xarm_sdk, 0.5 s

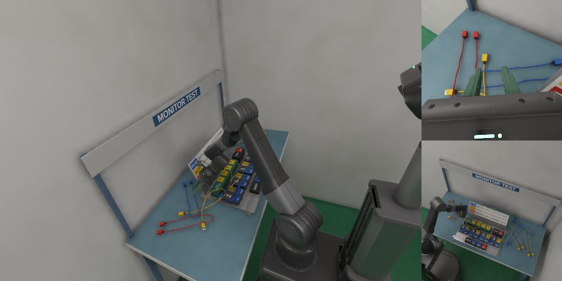R 588 -109 134, 56 50 -66, 63 -78 -5, 35. Base. Camera 67 501 920, 44 -73 -52, -89 -45 -13
arm.set_servo_cartesian([587.8, -109.2, 133.7, -175.9, -48.7, 35.9])
arm.set_gripper_position(267)
base.move(0.0, 0.0, 0.0)

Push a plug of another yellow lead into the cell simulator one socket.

arm.set_servo_cartesian([627.7, -36.4, 77.1, -180.3, -59.4, 28.8])
base.move(0.1, -0.1, 0.0)
